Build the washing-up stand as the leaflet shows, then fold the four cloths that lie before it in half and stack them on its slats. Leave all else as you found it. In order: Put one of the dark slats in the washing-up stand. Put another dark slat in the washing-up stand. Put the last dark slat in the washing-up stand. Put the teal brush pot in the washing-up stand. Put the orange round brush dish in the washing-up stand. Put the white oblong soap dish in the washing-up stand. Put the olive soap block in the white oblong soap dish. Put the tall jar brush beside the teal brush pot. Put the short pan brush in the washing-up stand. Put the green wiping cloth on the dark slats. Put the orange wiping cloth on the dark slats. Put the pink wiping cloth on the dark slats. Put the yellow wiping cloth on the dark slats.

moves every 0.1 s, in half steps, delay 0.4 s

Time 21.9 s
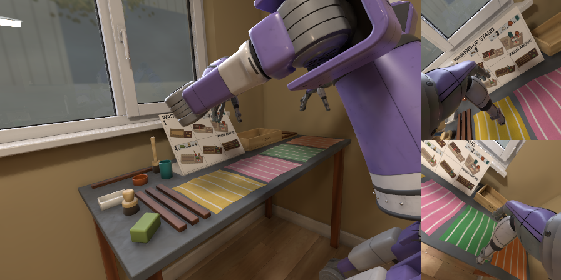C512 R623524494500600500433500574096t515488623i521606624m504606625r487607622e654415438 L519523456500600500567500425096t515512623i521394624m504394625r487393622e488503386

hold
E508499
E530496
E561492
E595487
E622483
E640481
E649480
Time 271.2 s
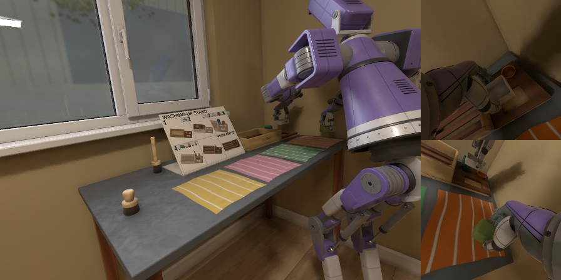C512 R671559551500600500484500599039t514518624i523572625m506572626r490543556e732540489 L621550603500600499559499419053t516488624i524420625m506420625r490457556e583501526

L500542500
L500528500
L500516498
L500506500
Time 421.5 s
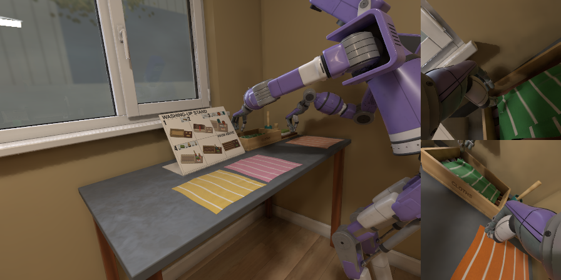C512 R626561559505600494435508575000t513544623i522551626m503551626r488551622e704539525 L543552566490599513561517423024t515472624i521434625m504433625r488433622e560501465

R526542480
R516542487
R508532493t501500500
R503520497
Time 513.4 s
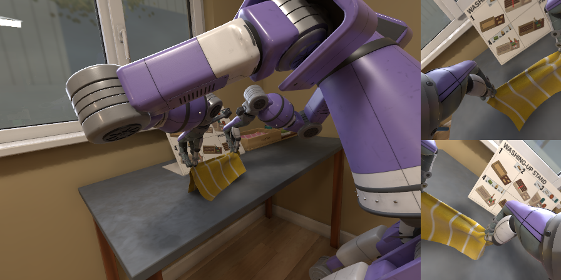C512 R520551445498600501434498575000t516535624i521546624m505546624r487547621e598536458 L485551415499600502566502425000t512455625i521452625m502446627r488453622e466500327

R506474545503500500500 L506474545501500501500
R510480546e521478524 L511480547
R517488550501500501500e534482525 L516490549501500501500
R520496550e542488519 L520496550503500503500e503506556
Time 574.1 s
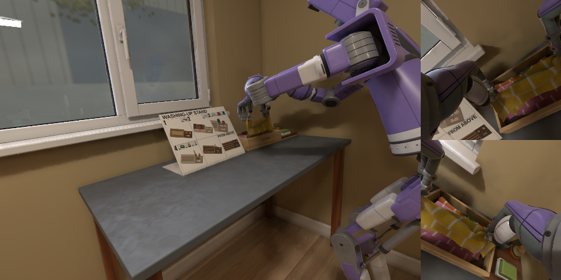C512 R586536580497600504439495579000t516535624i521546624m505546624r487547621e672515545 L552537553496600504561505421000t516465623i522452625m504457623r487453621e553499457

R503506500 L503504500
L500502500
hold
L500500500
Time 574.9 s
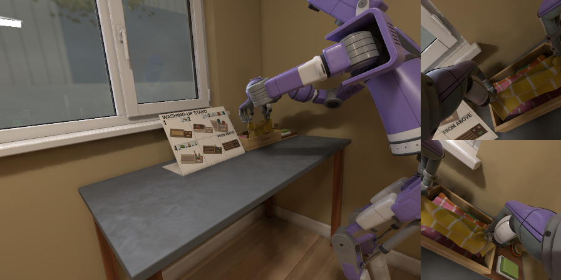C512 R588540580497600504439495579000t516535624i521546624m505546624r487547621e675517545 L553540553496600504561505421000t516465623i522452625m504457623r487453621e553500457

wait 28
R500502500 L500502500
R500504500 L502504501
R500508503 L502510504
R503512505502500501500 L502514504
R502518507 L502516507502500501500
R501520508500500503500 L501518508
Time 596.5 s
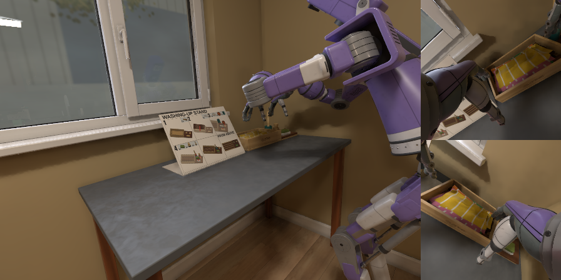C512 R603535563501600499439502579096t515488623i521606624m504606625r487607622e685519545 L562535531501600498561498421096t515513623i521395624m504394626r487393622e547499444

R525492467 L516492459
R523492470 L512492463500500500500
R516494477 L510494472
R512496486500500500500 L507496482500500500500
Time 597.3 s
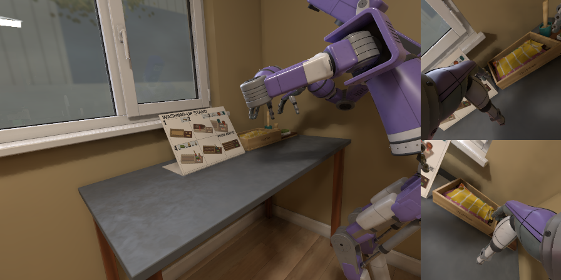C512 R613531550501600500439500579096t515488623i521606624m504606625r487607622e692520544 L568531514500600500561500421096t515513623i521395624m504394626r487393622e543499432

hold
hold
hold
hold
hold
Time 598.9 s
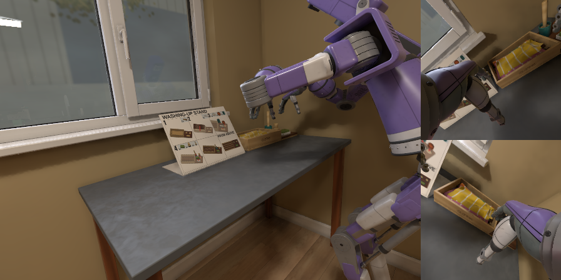C512 R614531549501600500439500579096t515488623i521606624m504606625r487607622e692520544 L568531514500600500561500421096t515513623i521395624m504394626r487393622e543499432

hold
hold
hold
hold
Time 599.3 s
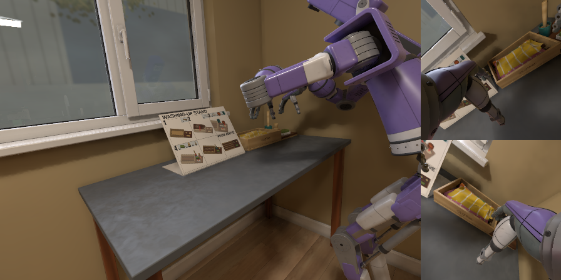C512 R614531549501600500439500579096t515488623i521606624m504606625r487607622e692520544 L568531514500600500561500421096t515513623i521395624m504394626r487393622e543499432

hold
hold
hold
hold
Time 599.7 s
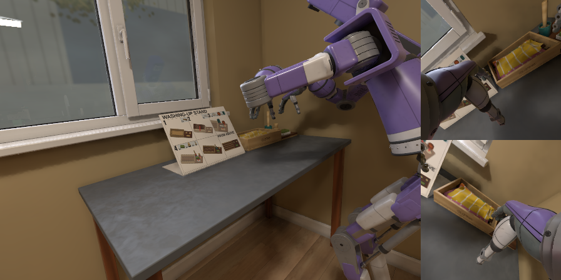C512 R614531549501600500439500579096t515488623i521606624m504606625r487607622e692520544 L568531514500600500561500421096t515513623i521395624m504394626r487393622e543499432

done
